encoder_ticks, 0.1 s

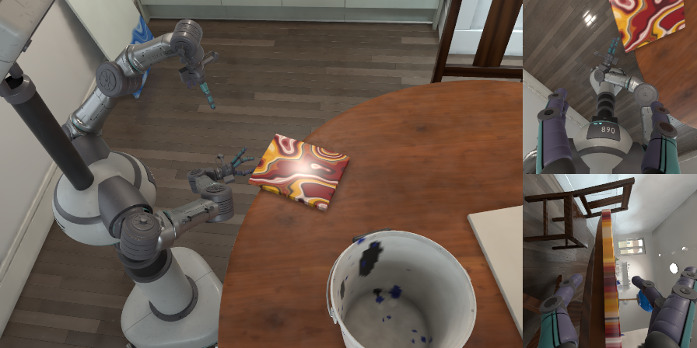R joints 64 -2 60 75 -12 104 -57, 418 -19 9, 96 -29 0, 0 0 100, 74, tips 0 -36 97, 8 70 83, -8 28 97. L joints 139 -9 69 34 141 115 -45, 326 -2 360, 0 0 -100, 0 -100 0, 83, tips 0 50 96, 8 -49 97, -8 -49 97. Torso joints 229. Camera 18 -801 1180, 28 51 -82, 80 -59 -9
2778,2022,2736,2897,1913,3232,1401,74,0,-36,97,8,70,83,-8,28,97,3630,1945,2831,2433,3653,3358,1541,83,0,50,96,8,-49,97,-8,-49,97,229

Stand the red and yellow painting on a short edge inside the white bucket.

2778,2022,2736,2897,1913,3232,1400,75,0,-38,96,8,64,88,-8,33,97,3630,1945,2831,2433,3653,3358,1541,83,0,50,96,8,-49,97,-8,-49,97,229
